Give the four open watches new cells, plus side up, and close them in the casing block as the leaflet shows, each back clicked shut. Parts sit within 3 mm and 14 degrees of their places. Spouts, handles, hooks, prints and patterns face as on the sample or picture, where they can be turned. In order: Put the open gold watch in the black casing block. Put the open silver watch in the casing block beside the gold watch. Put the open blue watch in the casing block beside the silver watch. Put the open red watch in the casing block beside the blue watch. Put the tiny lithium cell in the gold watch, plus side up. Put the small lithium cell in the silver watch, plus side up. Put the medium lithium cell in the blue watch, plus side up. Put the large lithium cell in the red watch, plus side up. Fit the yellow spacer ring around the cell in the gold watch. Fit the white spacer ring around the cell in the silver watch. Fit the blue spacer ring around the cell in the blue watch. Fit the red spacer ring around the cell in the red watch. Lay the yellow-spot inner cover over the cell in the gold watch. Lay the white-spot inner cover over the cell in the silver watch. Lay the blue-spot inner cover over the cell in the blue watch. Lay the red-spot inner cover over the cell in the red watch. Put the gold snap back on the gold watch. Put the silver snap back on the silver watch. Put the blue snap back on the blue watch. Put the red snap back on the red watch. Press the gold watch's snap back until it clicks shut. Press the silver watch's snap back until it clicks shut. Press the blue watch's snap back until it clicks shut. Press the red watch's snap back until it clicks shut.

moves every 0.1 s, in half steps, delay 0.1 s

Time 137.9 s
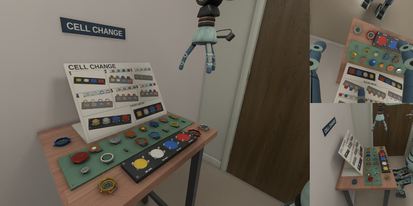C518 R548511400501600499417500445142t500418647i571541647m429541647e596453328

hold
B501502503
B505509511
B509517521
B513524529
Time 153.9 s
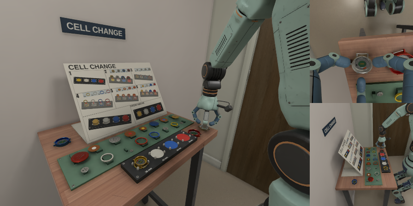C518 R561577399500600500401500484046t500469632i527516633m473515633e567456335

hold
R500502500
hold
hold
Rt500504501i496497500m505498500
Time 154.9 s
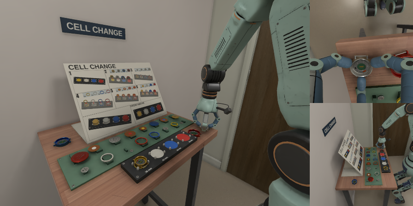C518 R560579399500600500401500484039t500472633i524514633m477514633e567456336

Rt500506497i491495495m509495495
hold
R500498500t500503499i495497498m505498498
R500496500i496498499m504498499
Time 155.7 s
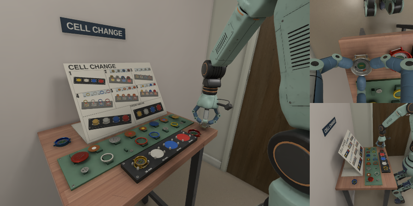C518 R560573398500600500401500484036t500474632i523513632m478513632e568455333

R437458442500496500500m507496496
R418478426500496500500
R409490418
R405496414497496501500
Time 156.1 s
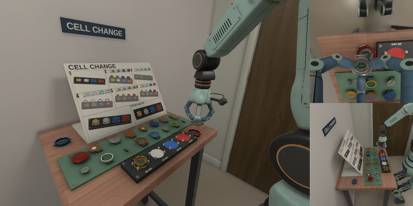C518 R545566385501600501402501481036t500474632i523513632m478512632e570452320

R403496413
R405496414498496503500
R403496413498496503500
R405496414497496501500
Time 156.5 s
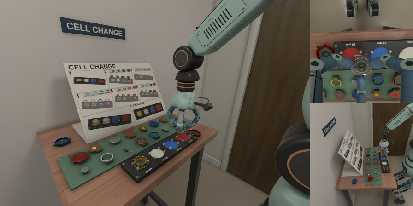C518 R525565367501600501402501479036t500474632i523513632m478512632e575451316

R412504420497496501500
R424518432498496503500
R446528454
R471534474497498501500
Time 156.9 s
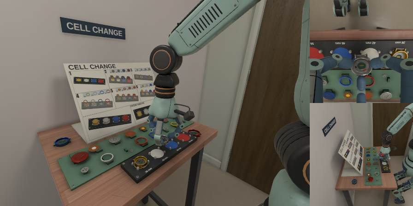C518 R508566351501600501403501476036t500474632i523513632m478512632e572452320

R487530487
hold
hold
hold
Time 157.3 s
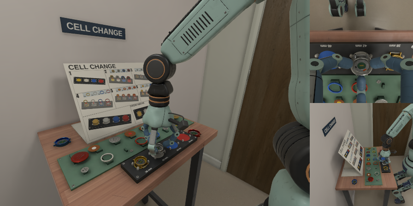C518 R505571349501600500403501475036t500474632i523513632m478512632e567453323

R500508500499504502500
R500516500499508502500
R500516500500506500500
R500512500i492495496m508497497
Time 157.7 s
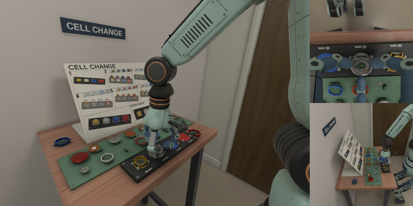C518 R505573349500600500402500479036t500474632i523513632m478512632e566453323

hold
hold
hold
Rt500503499i496498498m504499498
Rt500500501i499500500m500500499
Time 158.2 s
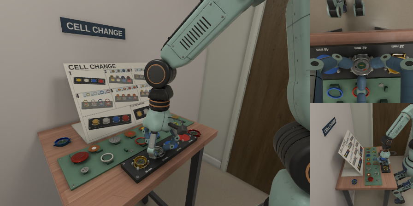C518 R505574349500600500402500479036t500474632i523513633m478513633e565454324

Rt500498500i502501500m498501500
Rt500495500i504502500m496502500
Rt500495499i504503500m495503500
Rt500496500i503502500
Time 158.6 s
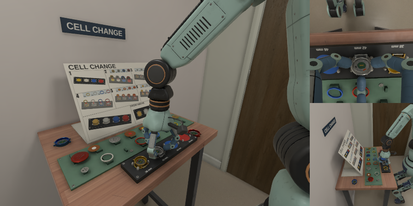C518 R505574349500600500402500479041t500471632i525514633m476514632e565454324

hold
hold
R500492500500502500500m499500500
R498478499500504500500
R480466498500508500500
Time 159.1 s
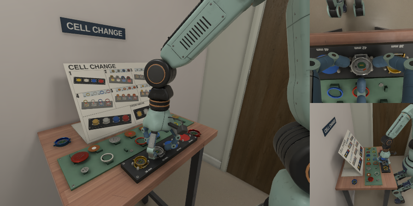C518 R505574349500600500402500480047t500468632i527516633m473516632e566453324

R454462496500514500500
R421468493500522500500
R394482491500526500500
R376492490500528500500
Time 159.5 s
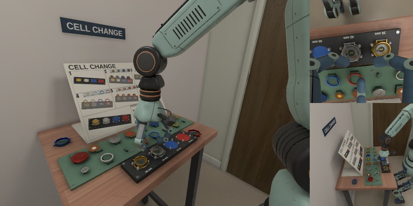C518 R496566348500600500400500490047t500468632i527516633m473515632e563454324

R370494488499530502500
R368494487499532502500
R373494488499532502500
R368496487499532502500
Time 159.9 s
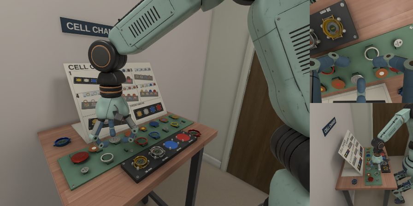C518 R468565345501600500401501512047t500468632i527516633m473515632e543462328

R372496489501530503500
R373494502501526503500
R376494522499522502500
R391500552499514502500
